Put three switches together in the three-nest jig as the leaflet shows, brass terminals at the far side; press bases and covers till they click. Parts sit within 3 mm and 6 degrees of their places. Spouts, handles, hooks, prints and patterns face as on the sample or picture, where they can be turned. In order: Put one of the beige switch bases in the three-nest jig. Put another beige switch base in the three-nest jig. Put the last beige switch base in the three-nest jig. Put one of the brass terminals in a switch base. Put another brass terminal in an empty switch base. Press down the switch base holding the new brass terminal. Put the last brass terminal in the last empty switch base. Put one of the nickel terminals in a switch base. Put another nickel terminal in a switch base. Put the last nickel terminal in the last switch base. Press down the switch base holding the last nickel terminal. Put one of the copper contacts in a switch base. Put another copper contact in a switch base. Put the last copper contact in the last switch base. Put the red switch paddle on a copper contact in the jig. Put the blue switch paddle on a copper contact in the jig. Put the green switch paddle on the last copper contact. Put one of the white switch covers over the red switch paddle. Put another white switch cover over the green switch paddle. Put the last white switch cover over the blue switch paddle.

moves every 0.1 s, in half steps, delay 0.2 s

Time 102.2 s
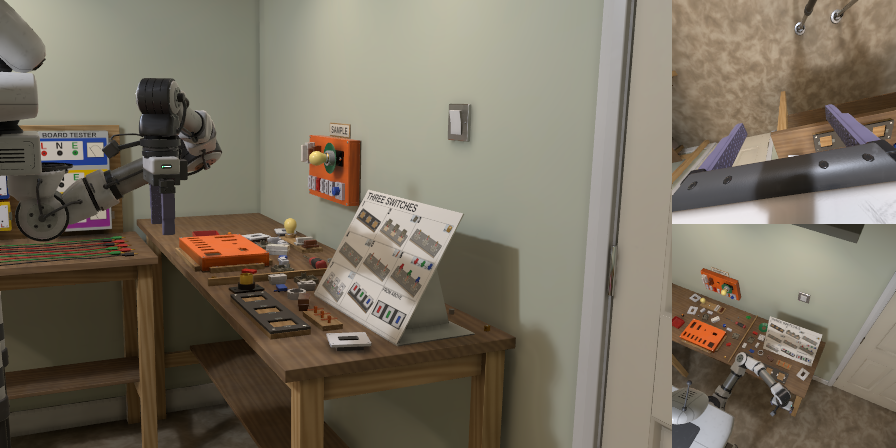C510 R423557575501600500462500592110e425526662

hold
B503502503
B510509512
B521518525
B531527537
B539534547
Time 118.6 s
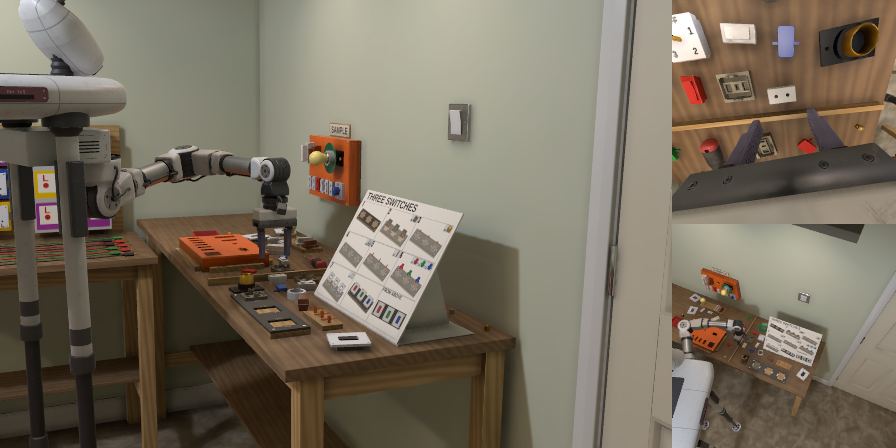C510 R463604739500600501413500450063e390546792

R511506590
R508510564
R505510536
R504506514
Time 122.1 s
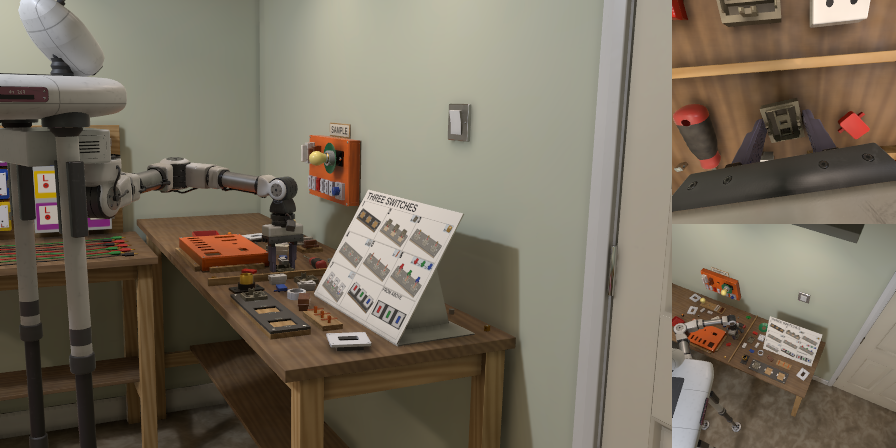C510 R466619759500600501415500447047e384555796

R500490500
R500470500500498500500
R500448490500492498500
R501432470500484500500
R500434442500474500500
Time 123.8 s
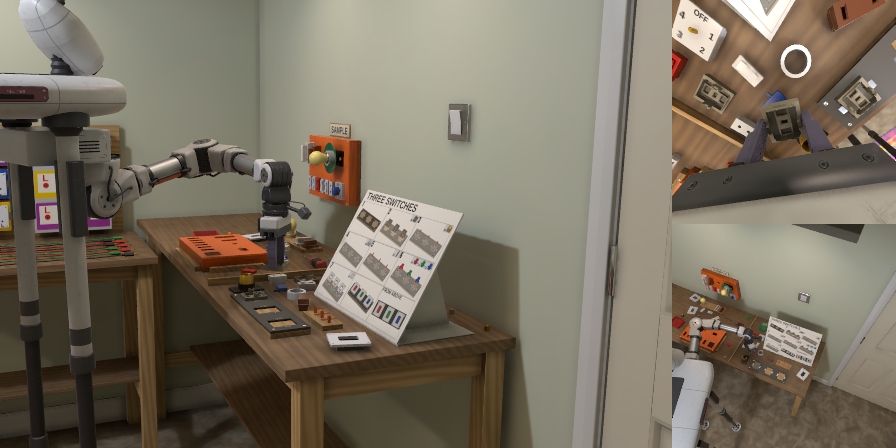C510 R465604700500600500482500402047e414540772

R499500390500456500500
R501500390500458498500
R501502390500462498500
R499508394500466500500
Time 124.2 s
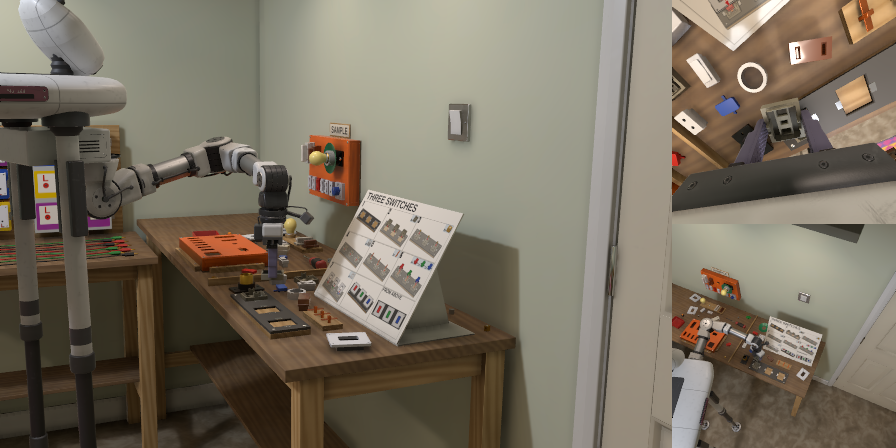C510 R465604675500600501517500401047e425537756

R499516404500470500500
R500524426500478500500
R501530454
R501526480498496500500
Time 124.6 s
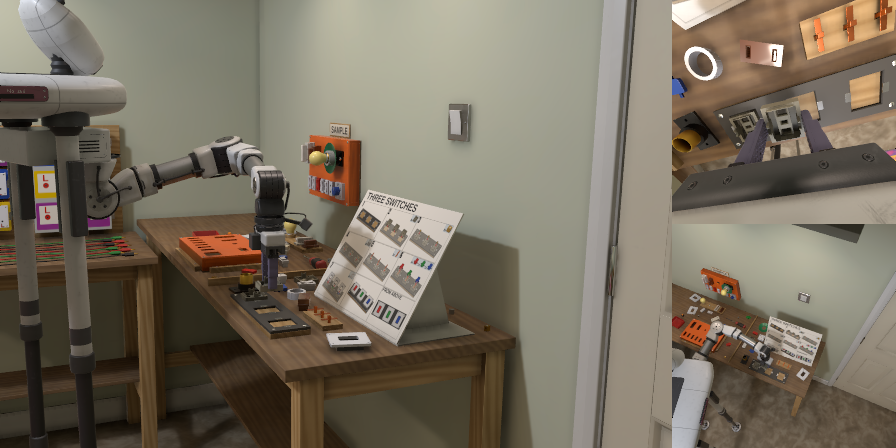C510 R464606657500600501536501407047e433537739

hold
hold
hold
hold
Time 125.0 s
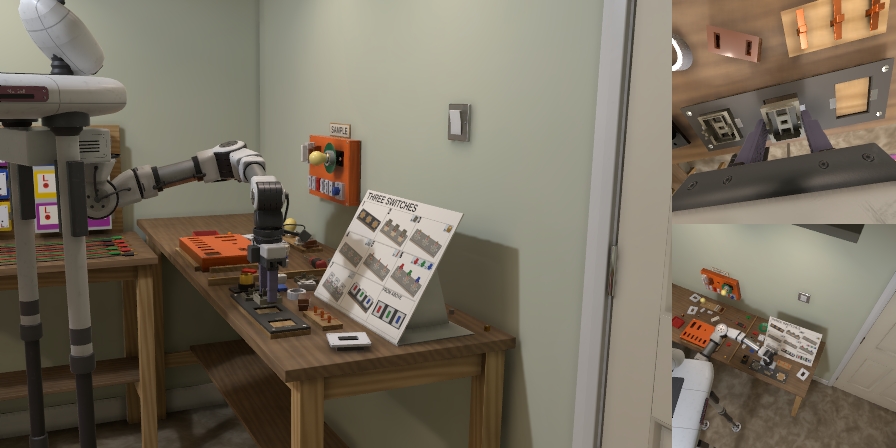C510 R464610653500600500539500408047e434539737

R500500500
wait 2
R500514500
R500528500
R500534500
R500528500500498498500
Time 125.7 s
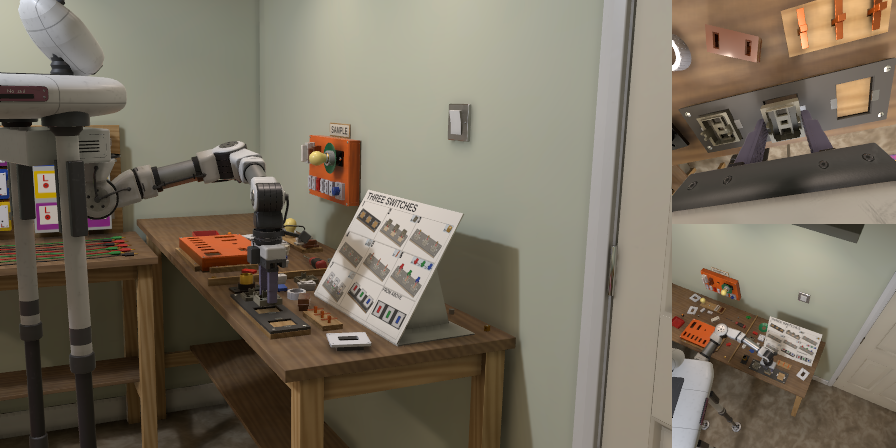C510 R464613653500600500539500408047e434540737

R500522500
R500522500
R500530500
R500538500
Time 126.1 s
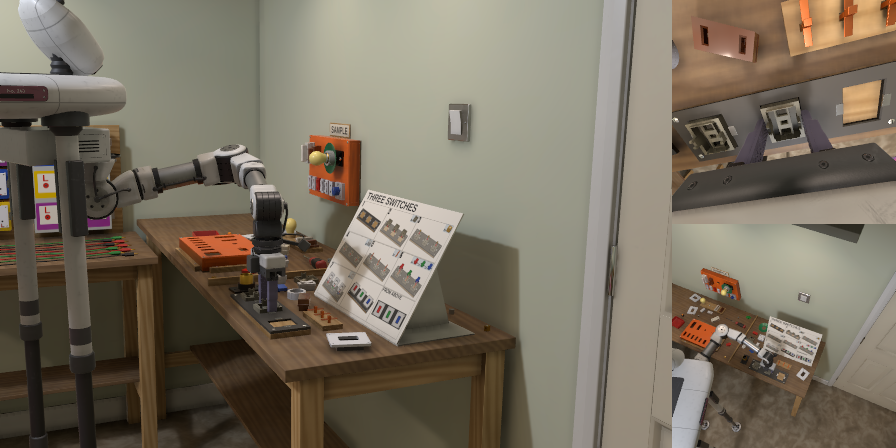C510 R464616652501600500539499408047e435542737

R500538500
R500534500
R500520500
R500506500
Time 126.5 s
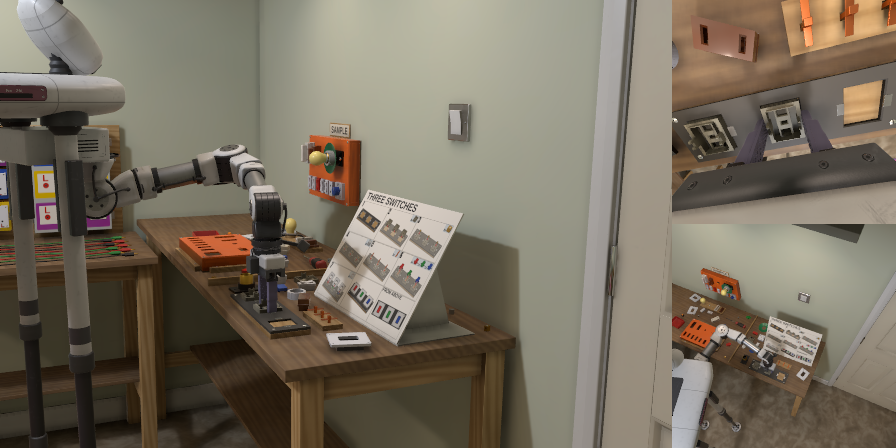C510 R464617653502600500539499408047e435542737

R500502500
hold
hold
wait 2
R500502500500502502510
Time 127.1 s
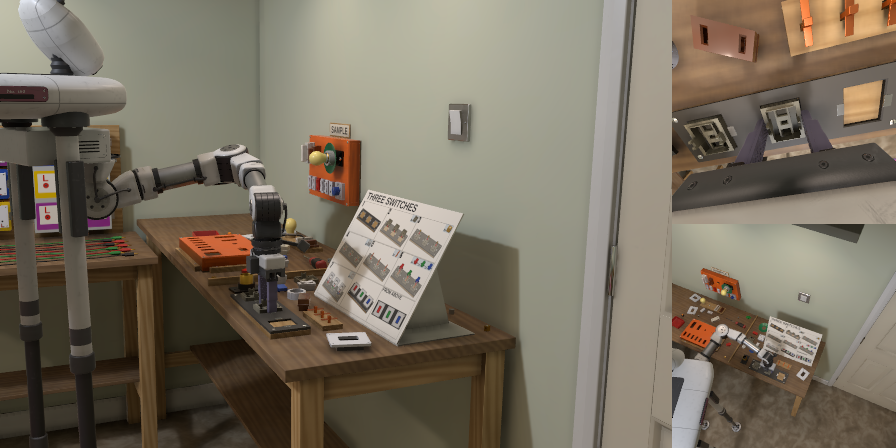C510 R464617653502600500539499408047e435542737

hold
hold
hold
hold
hold
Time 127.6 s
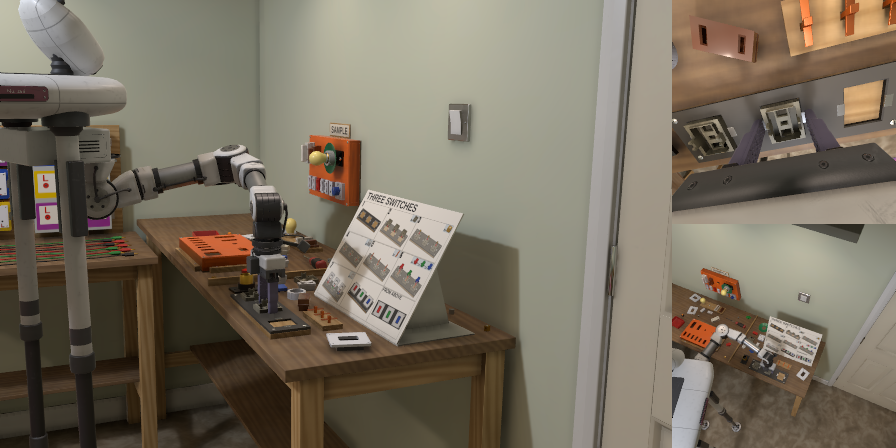C510 R464617653501600500539500408057e435542737

R500488500
R500470500
R505450518
R511440546
R518450577
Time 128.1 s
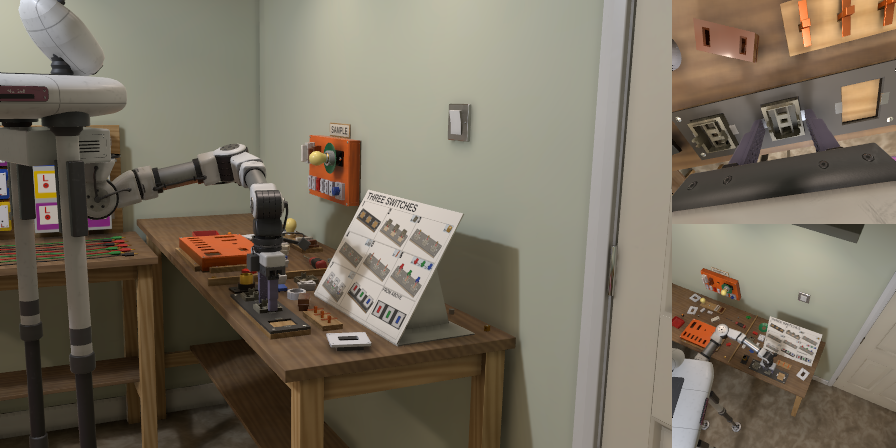C510 R464613653501600500539500408057e434539738

R521470595
R525490607
R527498609e462510575
R527500611
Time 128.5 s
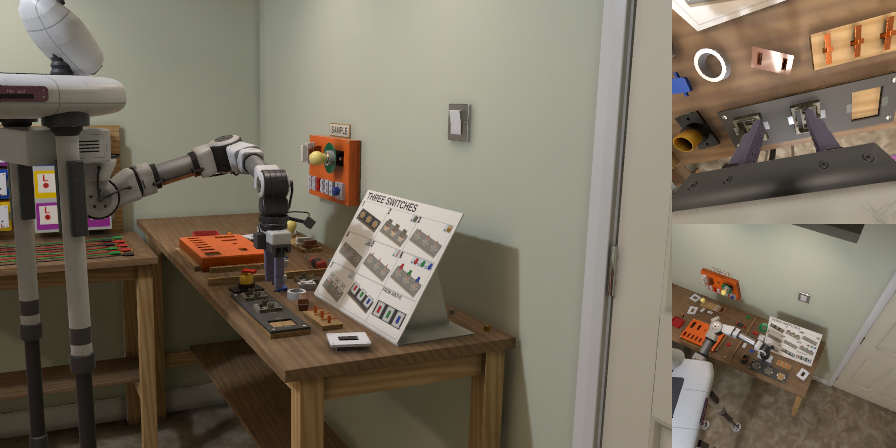C510 R468604669501600500539500408057e427536752

R525502611500502500500
R525500611
R525502609
R527500609
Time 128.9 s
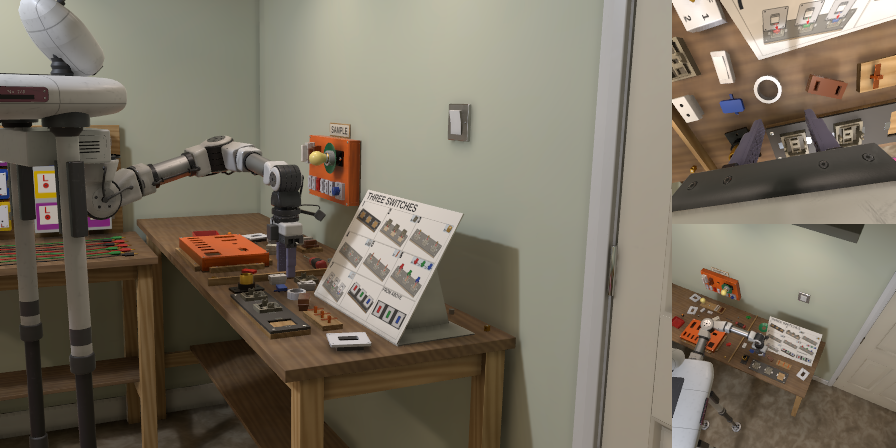C510 R474604691501600500538500407057e419538766

R527500611
R525502609
R523504603
R519506585
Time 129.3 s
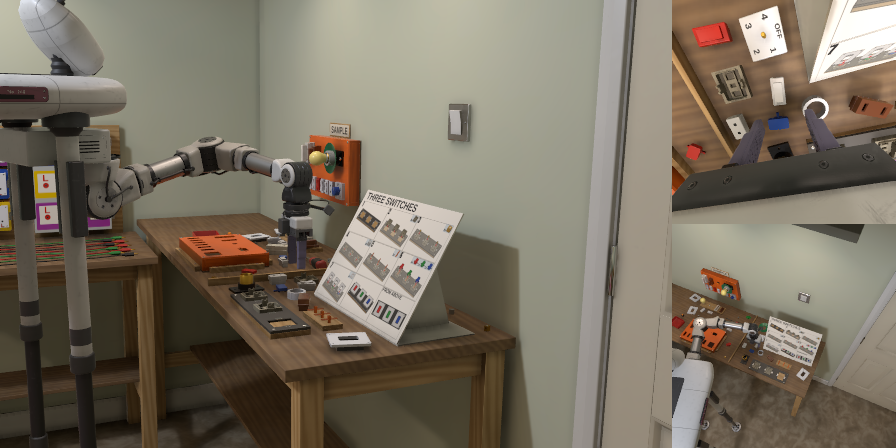C510 R480604714501600500538500407057e411539775

R514508560502502502500
R507508534
R504506514500500500500
hold
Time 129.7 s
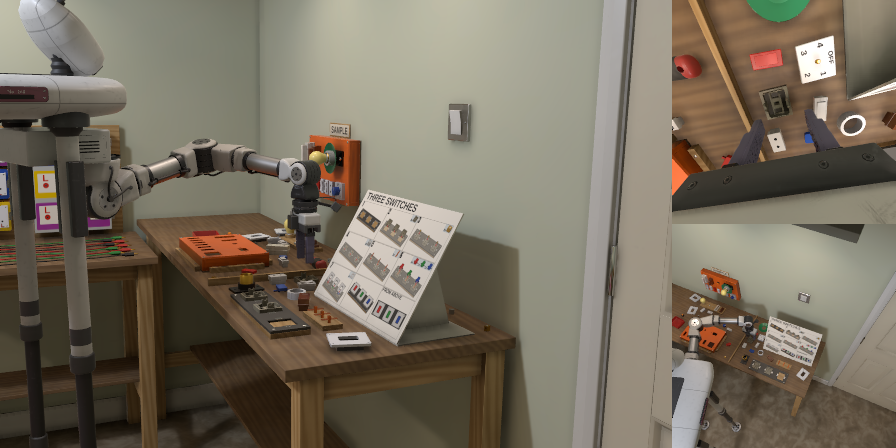C510 R484606730500600501537501407057e408541778

hold
hold
hold
hold
hold
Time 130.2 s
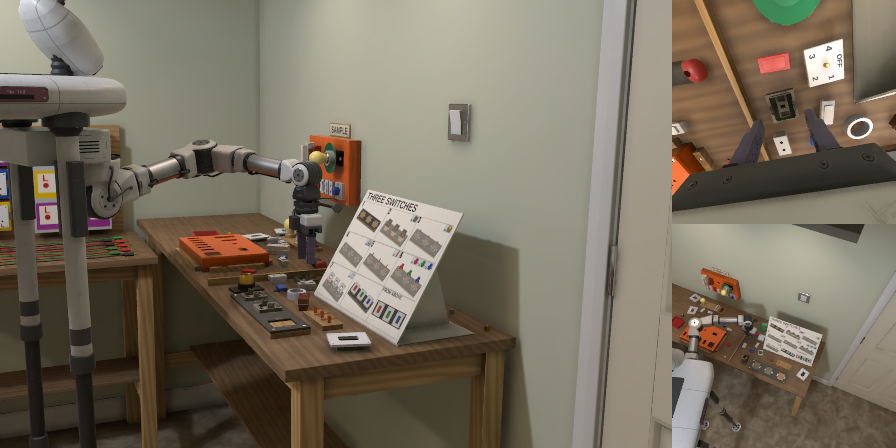C510 R484606730501600500537500407057e407541779

R500518502
R500538502500498500500
R498554502
R500556500
R500546500
R500530500
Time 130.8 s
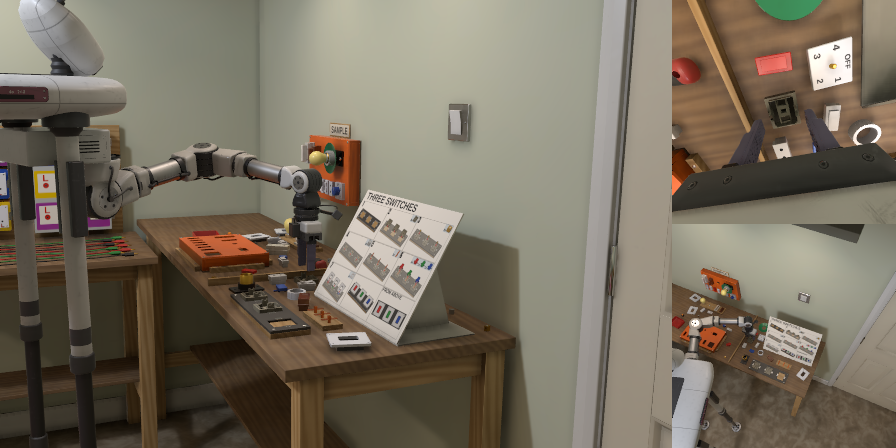C510 R484614730500600500538500408057e408545779

R500514500
R500504500
hold
hold
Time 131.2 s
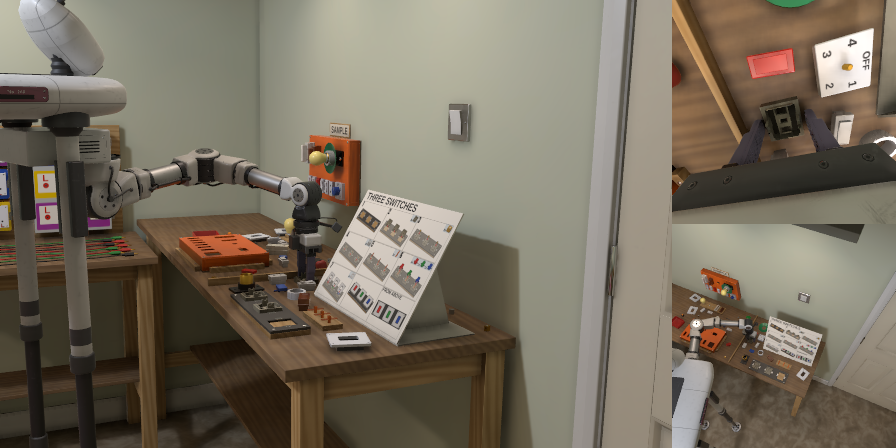C510 R484619730501600500538500408057e409547779

hold
R500500500500500500481
hold
hold
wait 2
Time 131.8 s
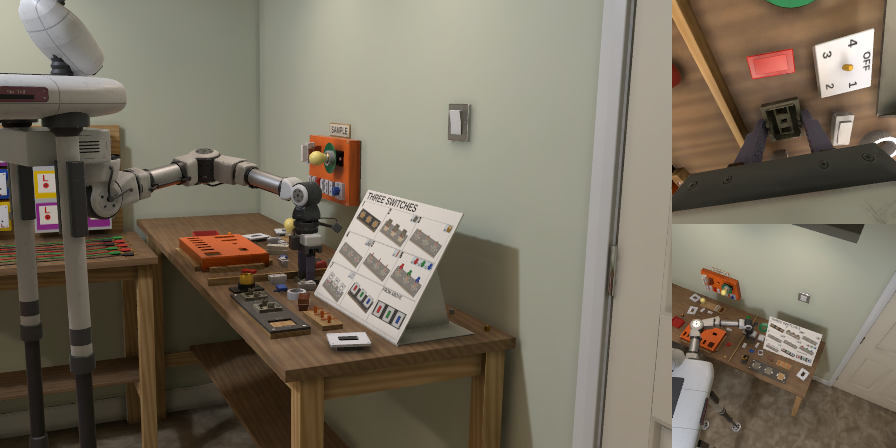C510 R484619730501600500538500408047e409547779

hold
R500488500
R500468500
R498446486
R497430460
R496436428
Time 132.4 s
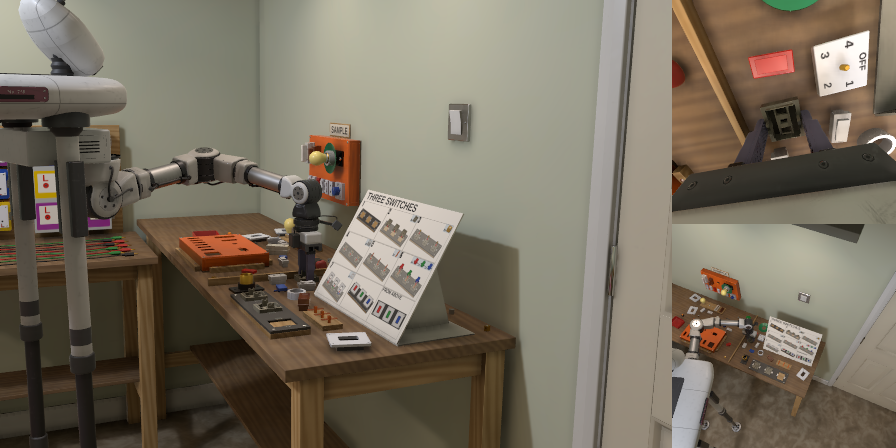C510 R484615730501600500538500408047e408544779

R493460404
R491484390
R492496384
R492498384
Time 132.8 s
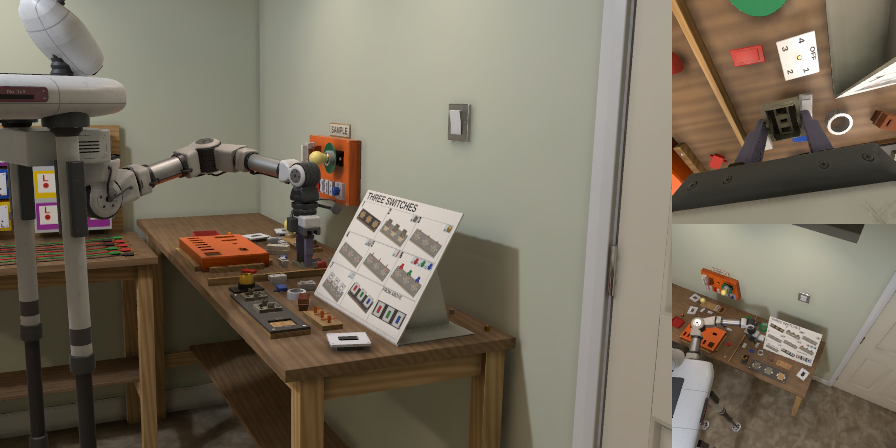C510 R482605715501600500538500408047e414539772

R492500384
R492500384
R492500384
R492500384
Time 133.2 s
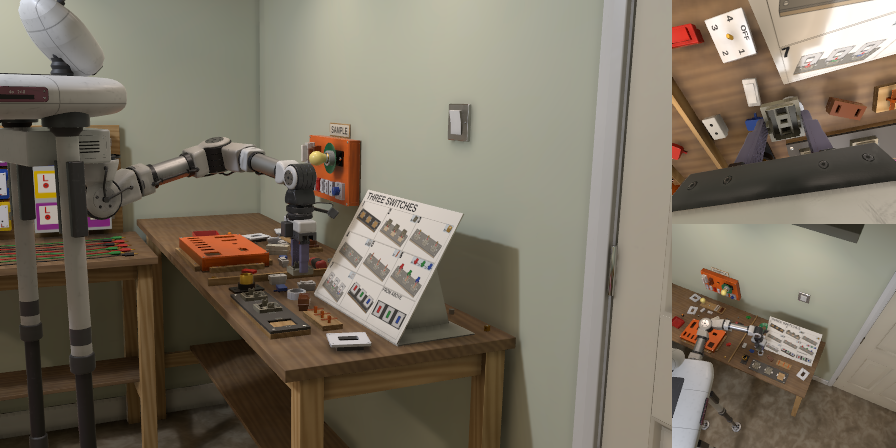C510 R480604691501600500538500408047e424538759

R490500384
R490500384
R492502386500498500500
R492502386
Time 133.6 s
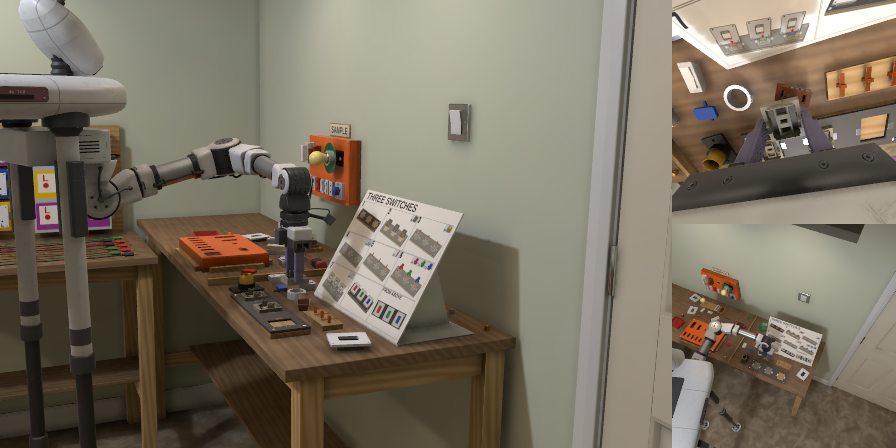C510 R478604667501600500538500408047e432538742

R492502386
R492504388
R491512394
R493522414
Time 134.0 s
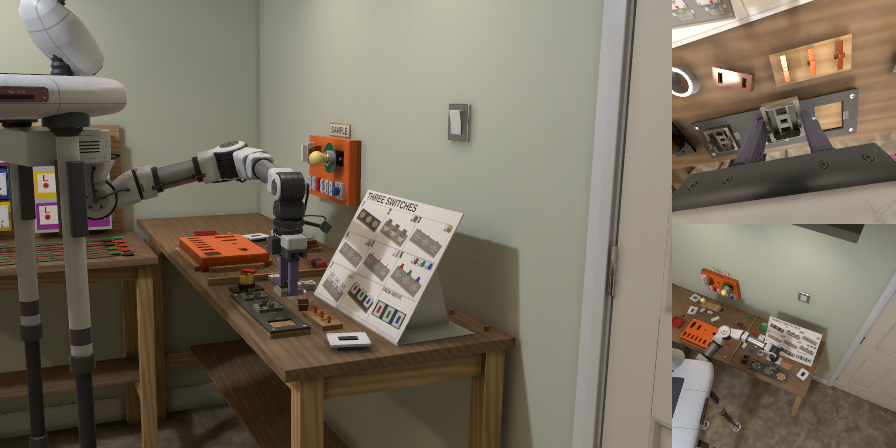C510 R475605641500600500539500408047e437540723

R496530446
R499526476
hold
R500504498
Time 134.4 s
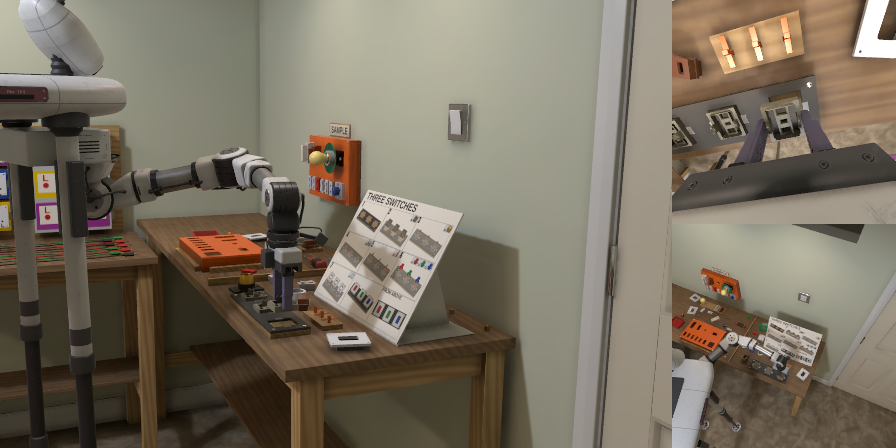C510 R474610628501600500539500408047e439543711

R500500500
hold
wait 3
R500512500
R502524500
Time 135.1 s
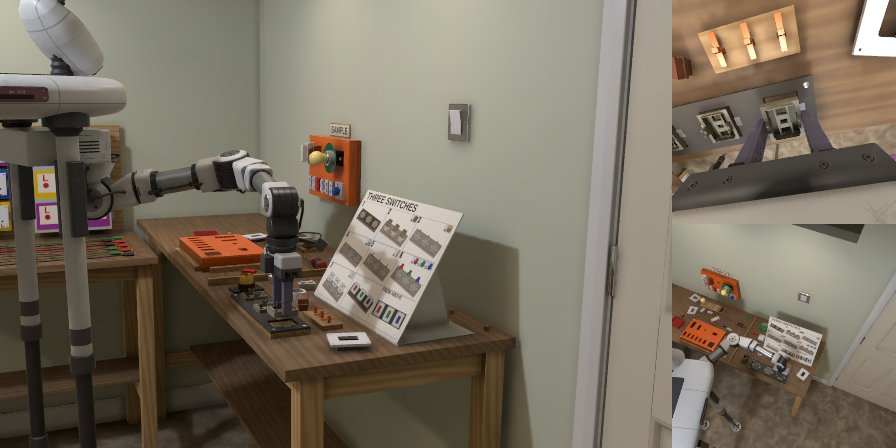C510 R474610628501600500539500408047e439543711

R502530502
R500524500
R500520500
R500520500
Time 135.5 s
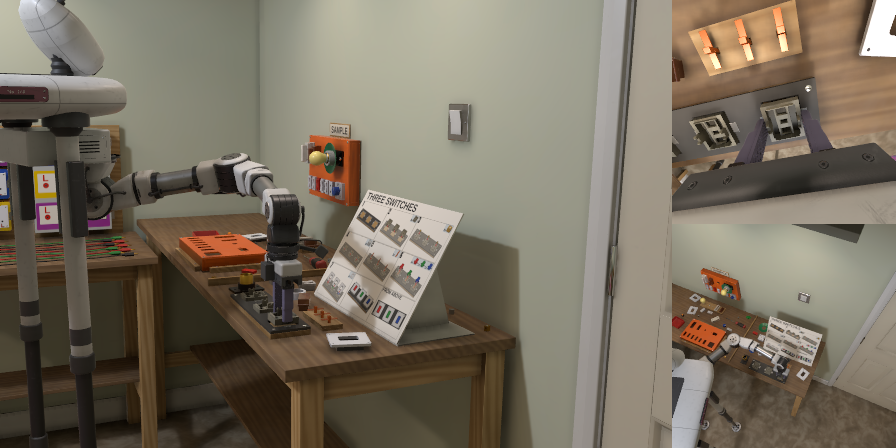C510 R474616628501600500539500408047e439546711

R500522500
R500530502
R500538502502500500500
R500544502
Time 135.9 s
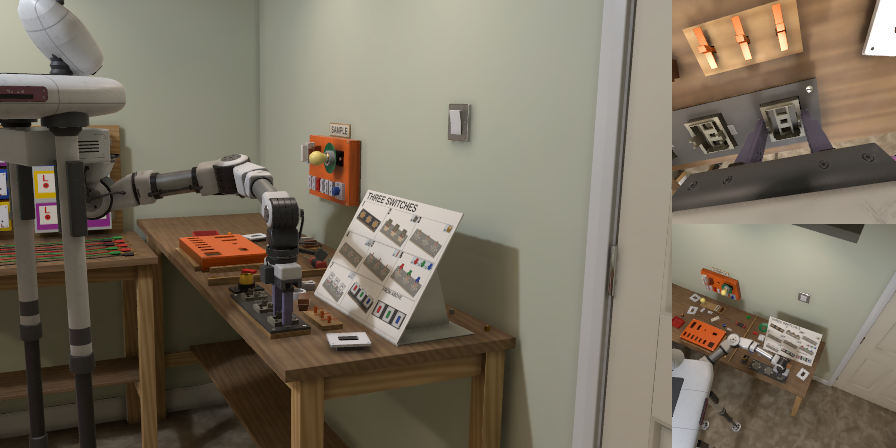C510 R474616628501600500539499408047e439546711

R500544500
R500540500
R500522502
R500506502
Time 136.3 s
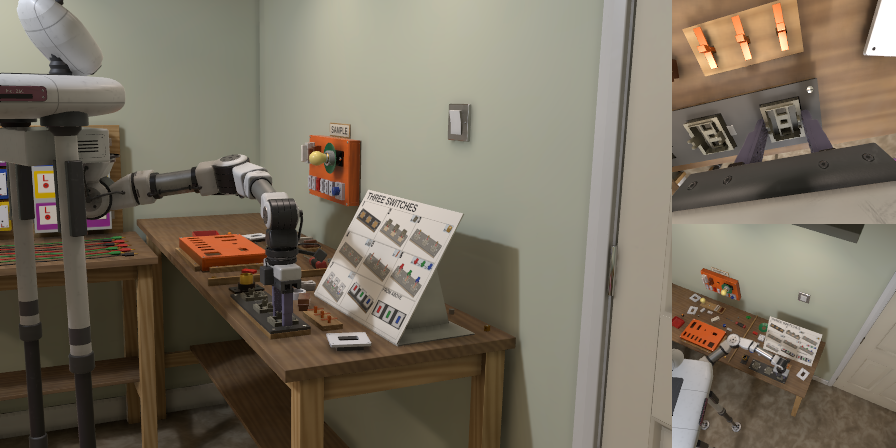C510 R474616628502600500539499408047e439547711

R500502500
R500500500
hold
hold
hold
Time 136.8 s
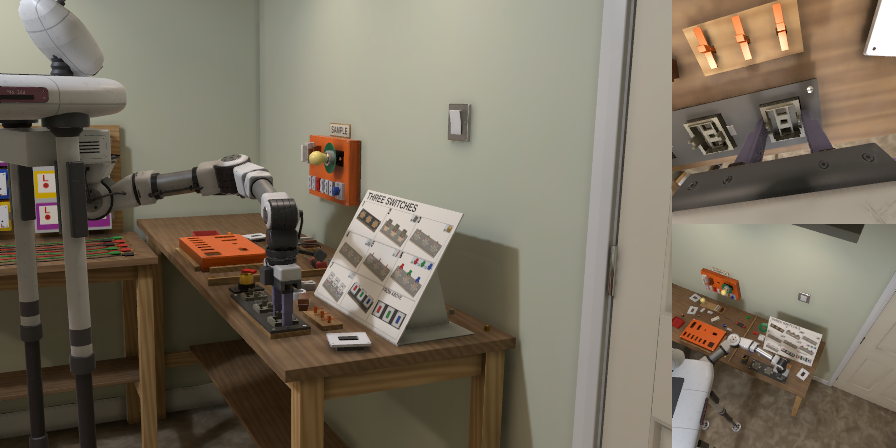C510 R474616628502600500539499408047e439546711

R500500500500502502510
hold
hold
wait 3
R500490500500500500500
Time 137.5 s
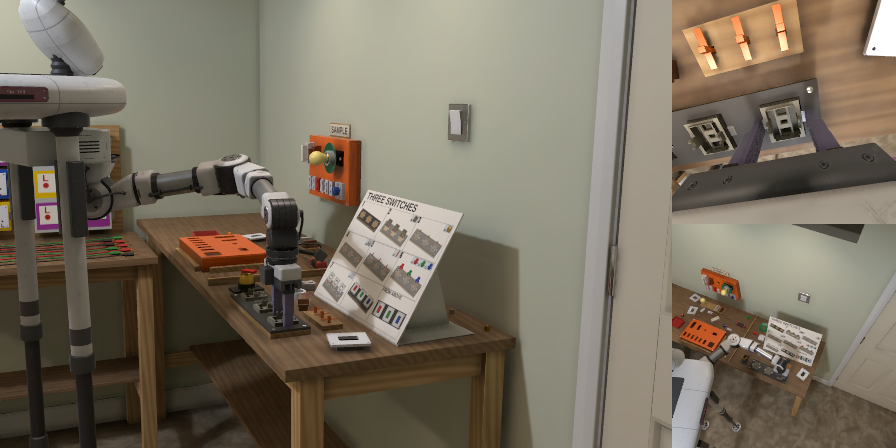C510 R474616628501600500539500408057e439546711

R500470502500498500500
R491450518500494500500
R477440543500488500500e490466552
R462450571500482500500
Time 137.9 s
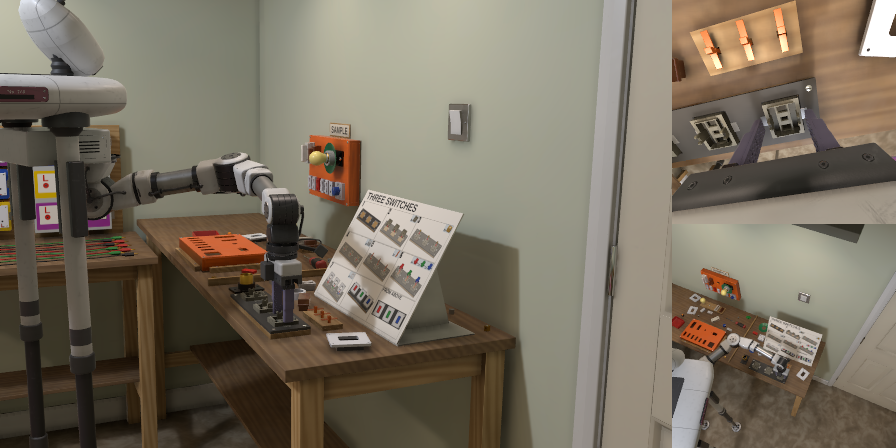C510 R474611629501600500540500408057e439543713

R453472589500476500500
R447490598500474502500
R445496602500472502500
R445498604500470502500
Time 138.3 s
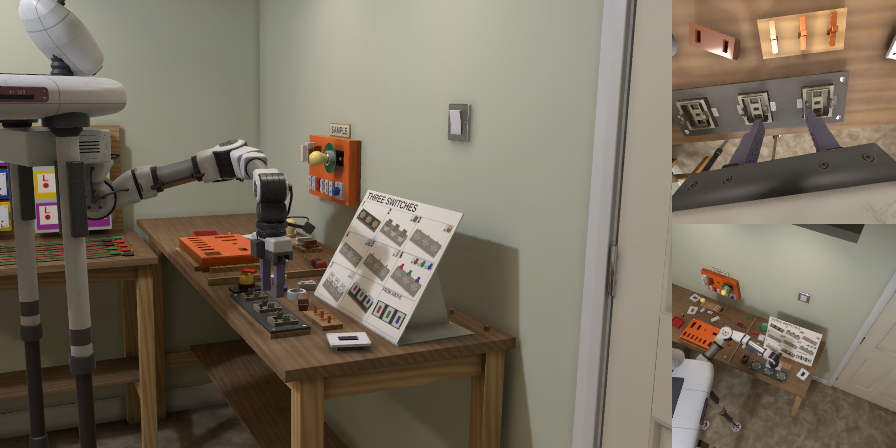C510 R465604646501600500554499416057e435536731

R445500602500468500500
R445502602502466502500e451500603
R445500602502466502500e449518602
R445500602500466502500e439514600
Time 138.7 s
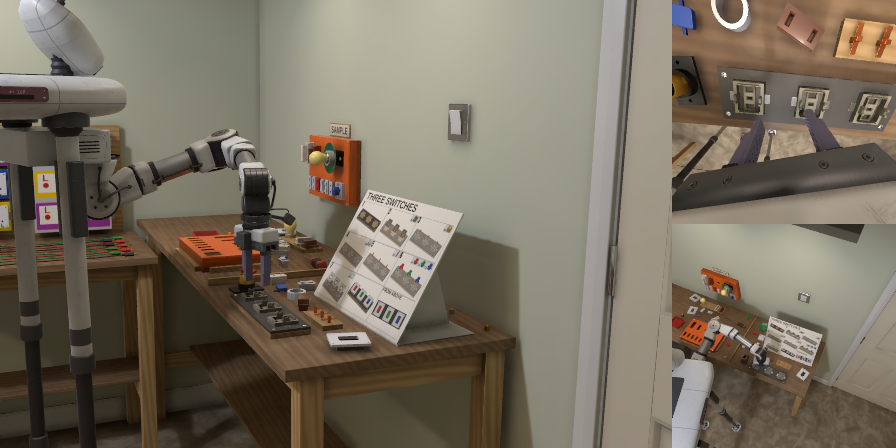C510 R454604667501600501571499429057e425532752

R445500602500466500500
R445500602500466500500
R445500602500468502500
R445500602500468502500
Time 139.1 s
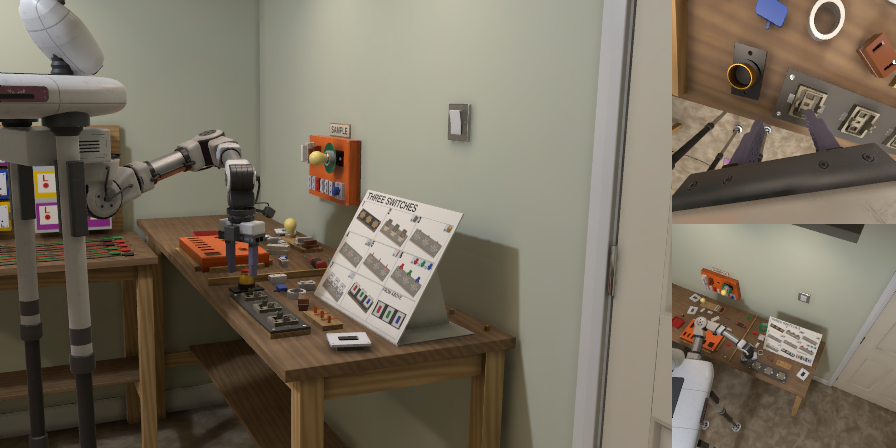C510 R443604688501600500586499448057e411533772

R445500602500470502500
R447500602502470502500e386502568
R447500602502472502500
R447502600500476500500
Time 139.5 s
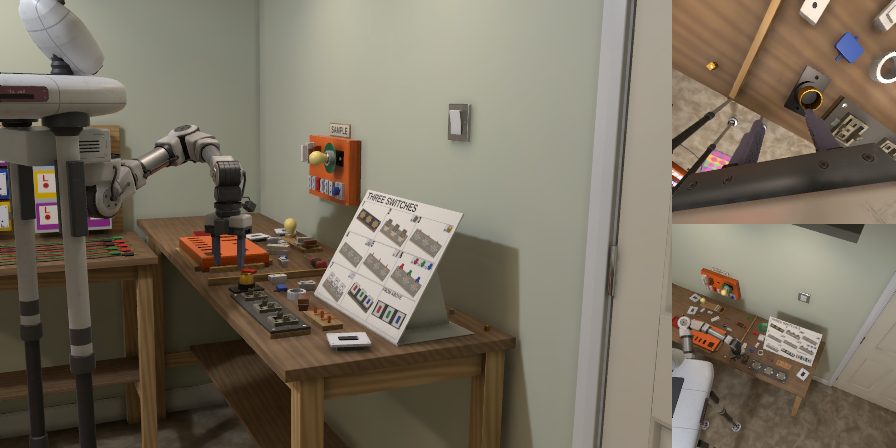C510 R432604710500600500595500468057e389531788

R449504594500480500500
R458508579500484500500
R470512555
R483512531502496502500
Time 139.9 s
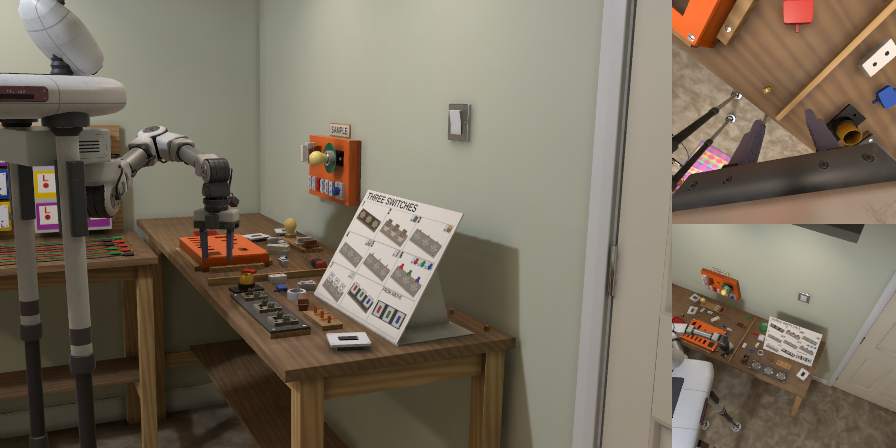C510 R422605730500600500599500484057e364533797

hold
hold
hold
hold
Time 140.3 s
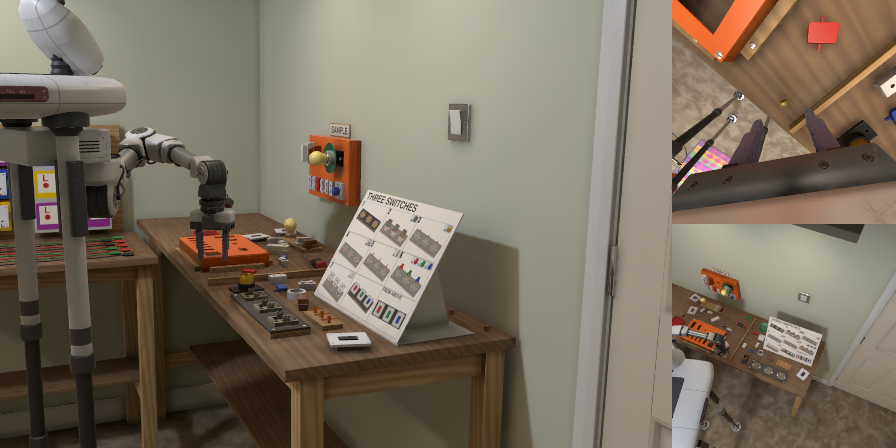C510 R421606733499600501599501485057e359534798

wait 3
R500510500500498500462
R500522500
R500528500500496500500
R500528500500494498500
